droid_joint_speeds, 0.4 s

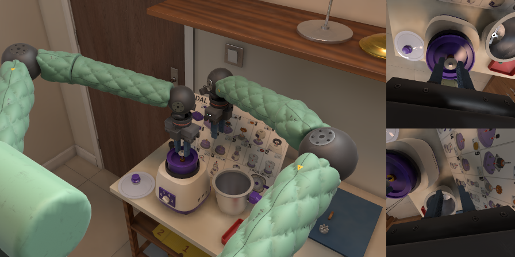R joints 108 8 -109 78 -69 78 -25, 837 155 242, 0 0 -100, 100 1 0, 34. L joints 115 48 -114 116 102 -78 65, 696 202 223, 0 0 -100, 4 -100 0, 26. Torso joints 693. Base. Camera -12 -413 1039, 62 50 -61, 63 -78 0

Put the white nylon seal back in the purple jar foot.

[0.00, 0.00, 0.00, 0.00, 0.00, 0.00, 0.00, 0.69, -0.01, -0.01, -0.04, 0.00, -0.03, 0.05, 0.00, 1.00, 0.002, 0.000, 0.000, 0.000]
